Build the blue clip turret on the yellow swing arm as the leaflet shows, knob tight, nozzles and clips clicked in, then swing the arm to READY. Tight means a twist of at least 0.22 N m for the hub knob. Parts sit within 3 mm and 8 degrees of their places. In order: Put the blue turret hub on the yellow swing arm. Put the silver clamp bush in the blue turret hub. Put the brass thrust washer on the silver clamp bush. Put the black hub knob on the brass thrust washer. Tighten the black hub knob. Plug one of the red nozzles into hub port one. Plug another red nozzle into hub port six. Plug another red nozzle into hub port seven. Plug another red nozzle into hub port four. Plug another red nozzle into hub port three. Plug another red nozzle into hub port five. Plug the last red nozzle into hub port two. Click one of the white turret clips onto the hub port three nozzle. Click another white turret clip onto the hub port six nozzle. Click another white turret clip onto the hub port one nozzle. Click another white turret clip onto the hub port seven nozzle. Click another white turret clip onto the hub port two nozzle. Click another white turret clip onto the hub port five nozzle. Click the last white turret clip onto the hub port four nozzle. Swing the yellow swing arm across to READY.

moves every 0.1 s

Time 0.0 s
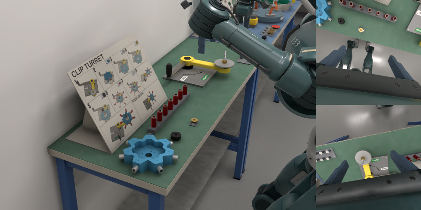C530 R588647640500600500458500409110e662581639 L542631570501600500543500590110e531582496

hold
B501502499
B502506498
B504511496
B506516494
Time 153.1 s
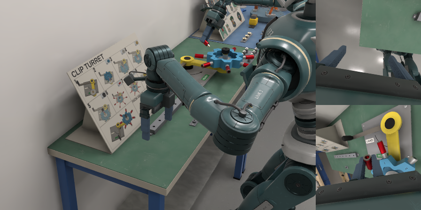C530 R551663664459584464544553573018e647617666 L499660485500600500554500584110e540621424

R514506545491523470500
R513509541492522471500
R511511535493520474500
R507512524496513482500
R503512512498506491500
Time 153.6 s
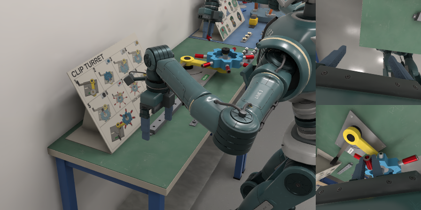C530 R557667685488592462586528542018e627615666 L499660485500600500554500584110e540621424

R501508504
hold
R500501500501500500500
hold
hold
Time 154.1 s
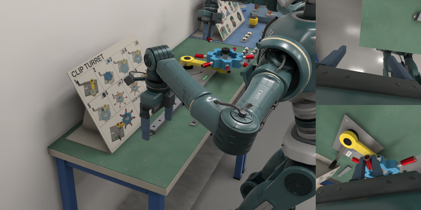C530 R558670686490592462588526540018e626615665 L499660485500600500554500584110e540621424

R502507505499500500500
R504516510
R506524511499500499500
R507526509499500499500
R505521504
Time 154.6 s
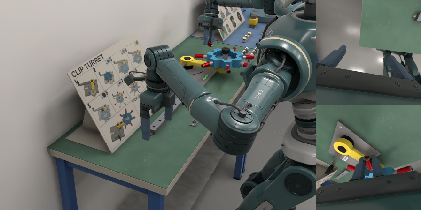C530 R560679690491591460588526540018e623620665 L499660485500600500554500584110e540621424

R503514499
R502507494
R503502492
R504500491
R504500491
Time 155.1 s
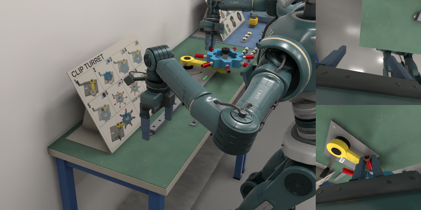C530 R562683688491591461588526539018e627621666 L499660485500600500554500584110e540621424

R504500492
R503500493
R503500493
R503500492
hold
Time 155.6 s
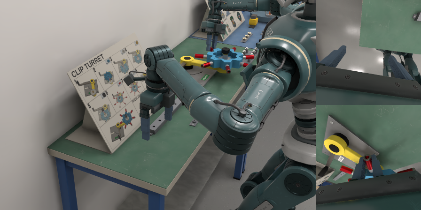C530 R563682685490592461588526539018e631620666 L499660485500600500554500584110e540621424

hold
R501500498
R500500499
R500500500
hold
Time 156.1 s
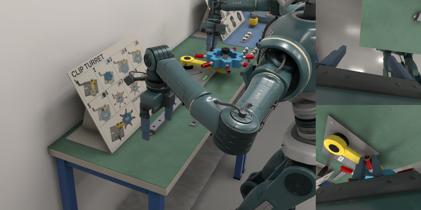C530 R563683685491591460588526539018e630621666 L499660485500600500554500584110e540621424

hold
R500500500499500500513
Re498496500
R500500500500500500500
hold
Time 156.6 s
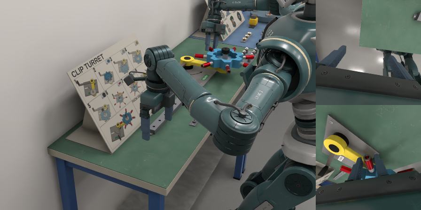C530 R563683685491591460588526539031e630620666 L499660485500600500554500584110e540621424

R501498501
R501495502
R502489506501500501500
R503481512503501503500
R507479521510501508518
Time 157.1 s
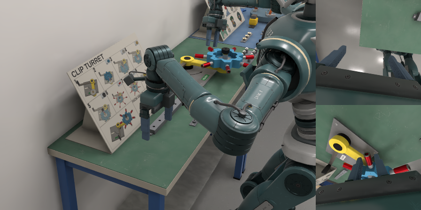C530 R564676689487592464588528540031e631618666 L499660485500600500554500584110e540621424

R513484529520500515500
R519491532527499520500
R522496529530499522500
R525499525530499522500
R529500520530499521500
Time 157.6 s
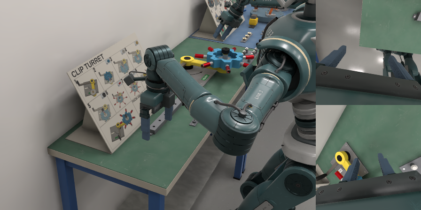C530 R575673705451586511574535558049e663618662 L499660485500600500554500584110e540621424

R535501515530499520500
R539502509529499518500
R543504502528498515500
R546505495527497513500
R540505490522496511500
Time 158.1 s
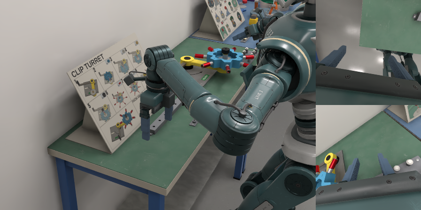C530 R598675706427552545562521576049e693618644 L499660485500600500554500584110e540621424

R529504490516496507500e518487480
R521503493512496504500e507482491
R519504492511496503500e503483495
R522507488512495503500e504489494
R529513482513492503500e504492494
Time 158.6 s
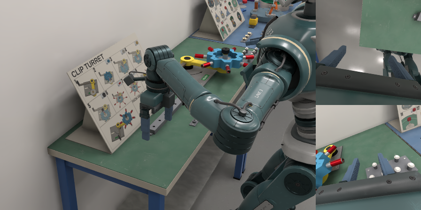C530 R611678700419534548553506585049e699611637 L499660485500600500554500584110e540620424

R528517481511491502500
R515518487505493500500
R503513495502496498500
R499506499
hold
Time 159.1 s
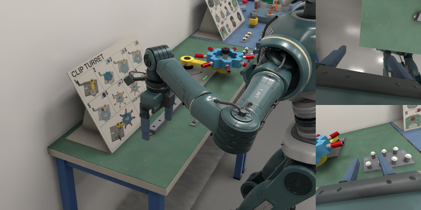C530 R617684696415531543545499589049e698610638 L499660485500600500554500584110e540620424

hold
hold
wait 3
R493505499500500500476
R487510498
R486514501
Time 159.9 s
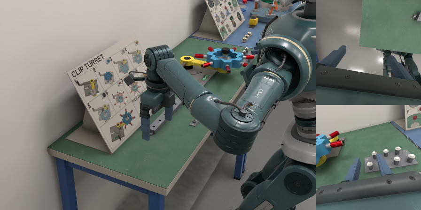C530 R614686695415531543545500589037e697612640 L499660485500600500554500584110e540620424

R488516504
R491514504
R494509503
R497504502
hold
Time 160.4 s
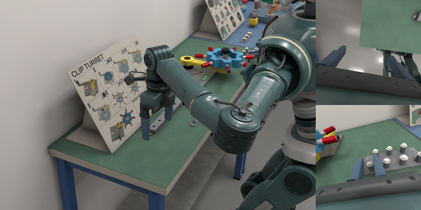C530 R610692697415531543545500589025e692615645 L499660485500600500554500584110e540620424

hold
R500500500500500500475
hold
hold
hold
hold
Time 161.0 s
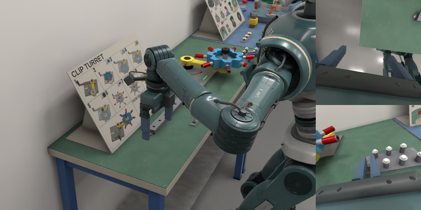C530 R610692697415531544546499589010e692615645 L499660485500600500554500584110e540620424

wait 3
R500497499
R499492499
R497482501499500501500
R492475504499501501500e510497489
R477476510497501498500
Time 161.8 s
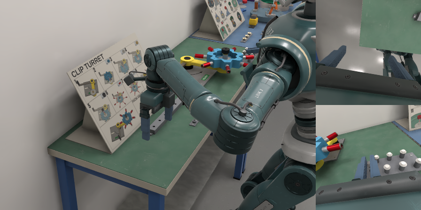C530 R608685698415531544546500589010e695614642 L499660485500600500554500584110e540620424

R464480515495501495500
R466488513494501493500
R474493509494501494500
R478495507494501494500e492508509
R476496507494500493500e491514509 Le500501500
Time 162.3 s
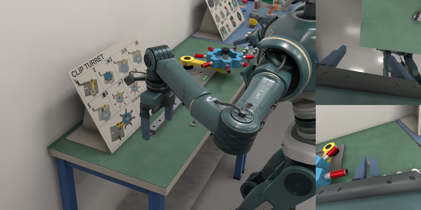C530 R592679703420545541547504588010e691616646 L499660485500600500554500584110e540621424

R467494507493499489500e480512516
R459493508491498484500
R455494506490497479500
R452495502491497475500e441496534
R454495498492497470500e429489531 Le500497500
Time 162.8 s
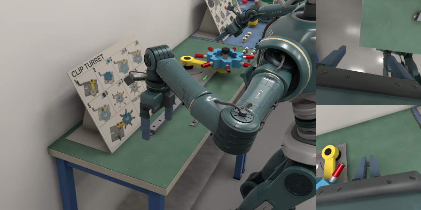C530 R570676706439574529544502590010e670619660 L499660485500600500554500584110e540620424

R458494495493498467500e418483524
R463494490494501465500
R467493487496504464500
R471494482496507465500
R475494478496510467500
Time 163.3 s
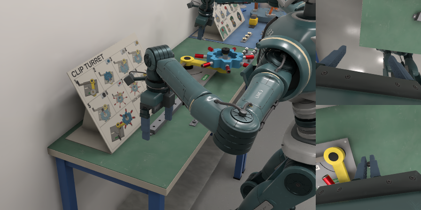C530 R550672700497598521543482588010e622610664 L499660485500600500554500584110e540620424

R476494473496512473500
R476494468496512480500
R476496460497504487500
R475498453496493491500
R480502452496485494500
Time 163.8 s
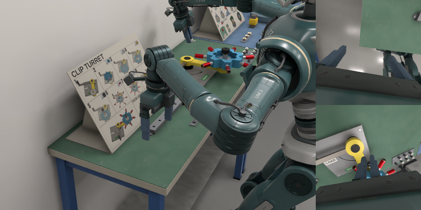C530 R537670681533593515543471586010e590611649 L499660485500600500554500584110e540620424

R485507453496482496500
R492510467496487497500
R497512482497494497500
R500509493
R500504498
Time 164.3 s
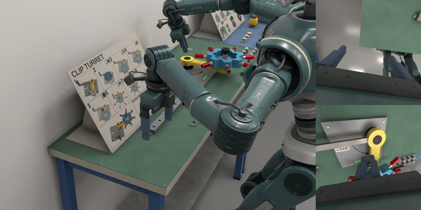C530 R533674665536592517524474594010e587613647 L499660485500600500554500584110e540620424

hold
hold
R500505507500499501500
R501511514501499503500
R503515512
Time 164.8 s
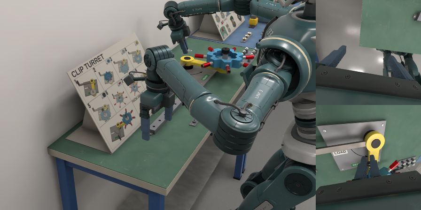C530 R533678669534593517524474594010e588614647 L499660485500600500554500584110e540620424

R504516506
R504513502
R503508500
R505504498
R508502497
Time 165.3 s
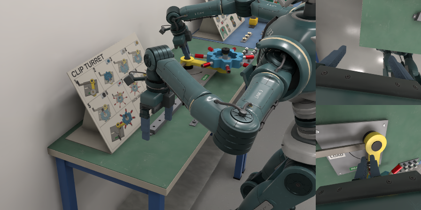C530 R536683669533593518524474594010e590616649 L499660485500600500554500584110e540620424

R509500498
R509499498
R509499497
R508500497
R508500498
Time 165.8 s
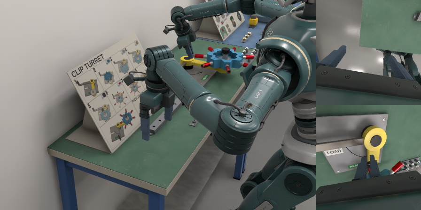C530 R539682668532593518524474594010e595615653 L499660485500600500553500585110e540620424

R510501498
R510500498
R509500498
R506500499
R503500500
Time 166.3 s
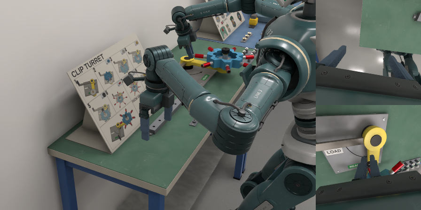C530 R540682668531593518524474594010e596614654 L499660485500600500554500584110e540620424

R501500500
R499500501
hold
hold
R499500500500500500515
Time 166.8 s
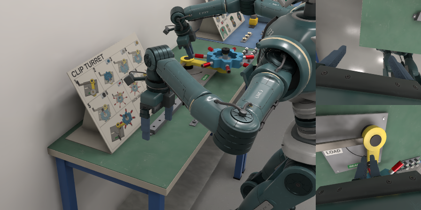C530 R540683668533593517524474594010e595615653 L499660485500600500554500584110e540620424

hold
hold
hold
R500499500
R498497500
R495493500
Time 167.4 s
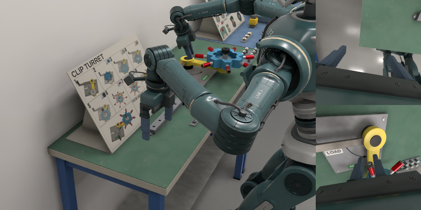C530 R539682668533593517524474594025e594615652 L499660485500600500554500584110e540620424

R490485501500499502500
R488477504501499505500
R497475515504500515500
R509477528507500526500
R522480535509500533500e584486534
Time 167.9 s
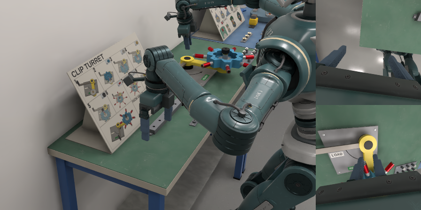C530 R537671675511597523529475592025e606609658 L499660485500600500554500584110e540620424

R529484535509500535500
R536488533508499535500
R541491531508499534500
R546494529508500532500
R548497525508500530500
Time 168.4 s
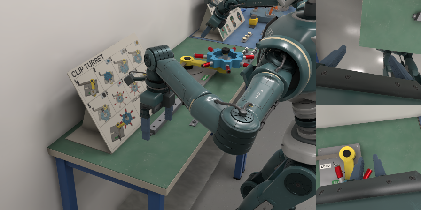C530 R557664693451580536542485590025e658614664 L499660485500600500554500584110e540620424

R549499521508500529500
R550501517507499528500
R552504513506499525500
R551507510505499522500
R542507506504500515500
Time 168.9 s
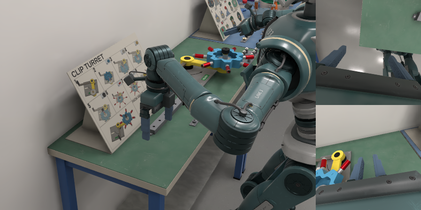C530 R584666701420543542545497589025e692620646 L499660485500600500554500584110e540620424

R535507505503501509500e514486486 Le499500500
R531507504502500507500e505478493
R535510504502500505500
R543516501
R549522500501500501500
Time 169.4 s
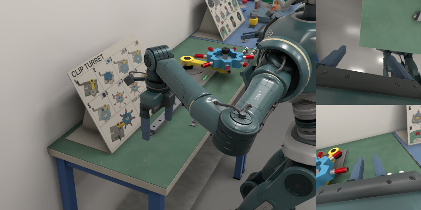C530 R604671703415531543546500589025e697611639 L499660485500600500554500584110e540621424

R547528499
R535527499
R518521500
R506514500
R501507500e500504501
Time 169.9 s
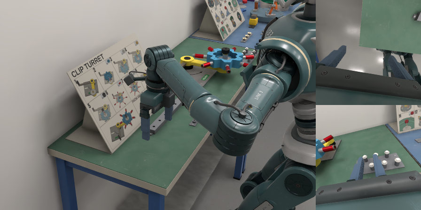C530 R620684703415531543545500589025e696610640 L499660485500600500554500584110e540621424

Re502504499
hold
hold
hold
R496506502
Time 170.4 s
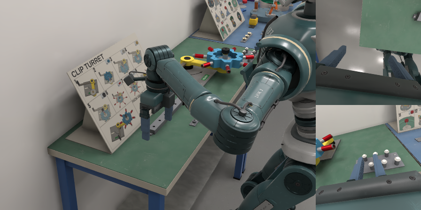C530 R620684704415531543546500589025e697611640 L499660485500600500554500584110e540620424

R493512504
R490515505
R490515505
R492512504
R496508503
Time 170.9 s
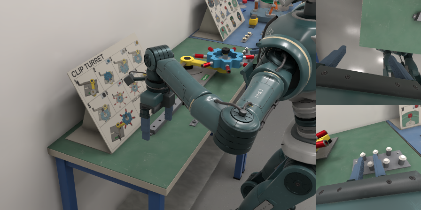C530 R615691706415531543546500589025e691615646 L499660485500600500554500584110e540620424

hold
R499500500
R499500500500500500476
hold
hold
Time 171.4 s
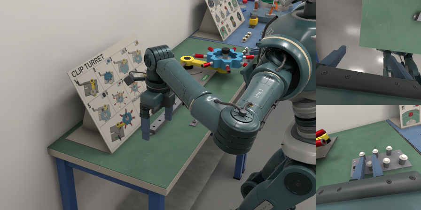C530 R615692706415531544546500589013e691616647 L499660485500600500554500584110e540620424

hold
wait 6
R500500499
hold
hold
R500496499
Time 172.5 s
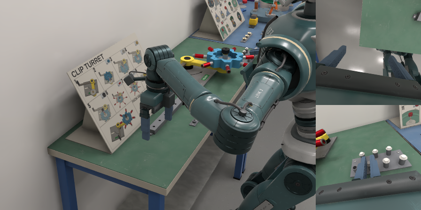C530 R615692706416531544546500589010e691616647 L499660485500600500554500584110e540620424

R500491499
R500481499498501502500
R499474500495505506500
R497474501486510511500
R496479501477515515500e511496487
